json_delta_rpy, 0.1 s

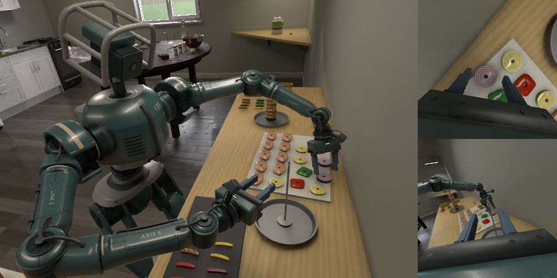R 521 26 250, 16 99 -3, 99 -16 0, 44. L 585 433 57, 26 -22 -94, -65 -76 0, 69. Base. Camera 764 -464 704, -56 67 -50, 80 60 -9

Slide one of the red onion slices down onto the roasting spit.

{"left": {"position": {"x": 0.1, "y": 1.0, "z": -10.1}, "grip": 0.60}}
